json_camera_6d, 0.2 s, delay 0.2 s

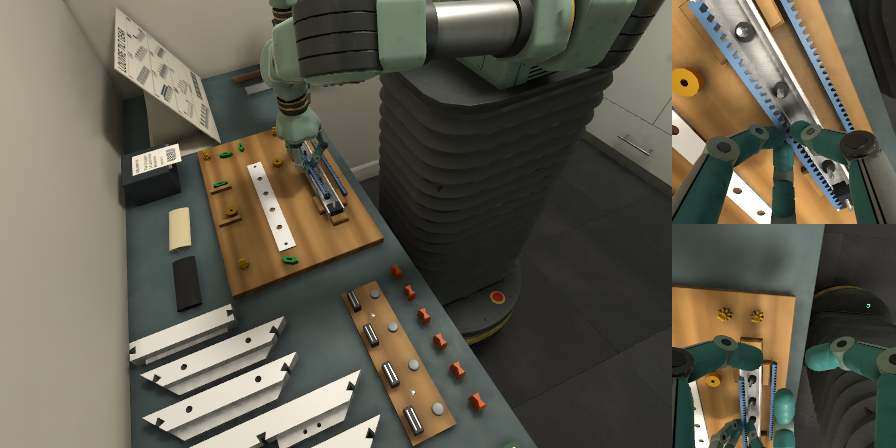R -94 -356 909, 8 64 77, 100 -1 -10, 38, tips 0 -27 133, 23 14 133, -23 14 132. L -68 -139 830, 10 62 78, 93 -34 16, 5, tips 0 15 147, 5 -5 146, -8 -5 145. Base. Camera 1368, -8 -64 -77
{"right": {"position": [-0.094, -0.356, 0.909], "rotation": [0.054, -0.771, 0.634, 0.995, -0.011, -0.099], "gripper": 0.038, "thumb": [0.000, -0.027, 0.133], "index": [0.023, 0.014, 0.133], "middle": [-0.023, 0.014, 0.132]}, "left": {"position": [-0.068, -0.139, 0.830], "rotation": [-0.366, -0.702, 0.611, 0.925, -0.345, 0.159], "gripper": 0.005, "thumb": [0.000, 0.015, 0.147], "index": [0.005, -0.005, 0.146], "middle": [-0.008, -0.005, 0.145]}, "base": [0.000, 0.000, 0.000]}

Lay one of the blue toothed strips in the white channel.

{"right": {"position": [-0.094, -0.355, 0.909], "rotation": [0.055, -0.772, 0.634, 0.995, -0.011, -0.099], "gripper": 0.038, "thumb": [0.000, -0.027, 0.133], "index": [0.024, 0.014, 0.133], "middle": [-0.023, 0.014, 0.132]}, "left": {"position": [-0.068, -0.136, 0.834], "rotation": [-0.352, -0.719, 0.599, 0.928, -0.352, 0.123], "gripper": 0.000, "thumb": [0.000, 0.009, 0.144], "index": [0.000, 0.000, 0.142], "middle": [-0.004, -0.003, 0.143]}, "base": [0.000, 0.000, 0.000]}
